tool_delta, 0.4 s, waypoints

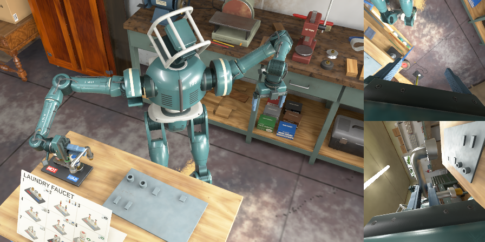R -432 1162 935, 97 0 -24, 0 100 1, 17. L 363 1060 1102, 0 100 0, 99 0 17, 110. Base. Camera 1384, -1 72 69, 100 1 0

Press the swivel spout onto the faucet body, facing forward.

R500500500500500500483 L500500500 B460438498
